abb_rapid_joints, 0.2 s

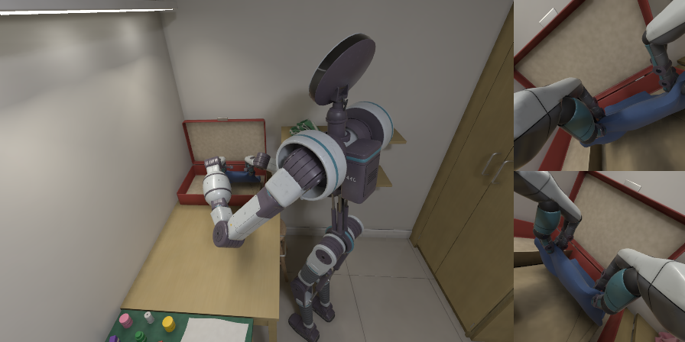R joints 23 13 -38 116 -27 -91 54, 621 -55 171, 29 -11 -95, 88 -35 31, 3, tips 22 40 154, 30 63 155, 5 64 155. L joints 36 25 -30 95 47 -55 -12, 747 65 170, 23 -20 -95, -72 63 -31, 3, tips 20 -40 153, 32 -63 155, 6 -64 155. Torso joints 569. Base. Camera -393 777 1056, 62 -55 -56, -69 -72 -6
T_ROB_R: MoveAbsJ [23.4,12.6,-38.4,115.8,-26.9,-91.4,54.4], vmax, fine, tool0;
T_ROB_R: g_MoveTo 3.3;
T_ROB_R: Set_thumb [21.8,40.0,153.7];
T_ROB_R: Set_index [30.3,62.9,155.0];
T_ROB_R: Set_middle [5.0,64.3,154.9];
T_ROB_L: MoveAbsJ [36.5,25.2,-29.8,95.2,47.1,-54.6,-11.9], vmax, fine, tool0;
T_ROB_L: g_MoveTo 3.1;
T_ROB_L: Set_thumb [20.3,-40.4,153.2];
T_ROB_L: Set_index [31.6,-63.5,155.2];
T_ROB_L: Set_middle [5.9,-64.3,155.0];
Set_torso [568.7];
Set_base [0.0,0.0,0.0];

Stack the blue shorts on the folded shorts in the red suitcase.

T_ROB_R: MoveAbsJ [22.7,12.5,-39.6,115.6,-24.9,-92.3,56.8], vmax, fine, tool0;
T_ROB_R: g_MoveTo 0.0;
T_ROB_R: Set_thumb [24.7,69.9,142.1];
T_ROB_R: Set_index [28.4,42.5,145.5];
T_ROB_R: Set_middle [6.3,53.8,149.4];
T_ROB_L: MoveAbsJ [35.6,26.7,-30.3,95.9,47.0,-56.4,-11.7], vmax, fine, tool0;
T_ROB_L: g_MoveTo 0.0;
T_ROB_L: Set_thumb [24.3,-70.3,142.3];
T_ROB_L: Set_index [28.9,-44.4,147.0];
T_ROB_L: Set_middle [6.7,-53.5,149.4];
Set_base [0.1,-0.1,0.0];
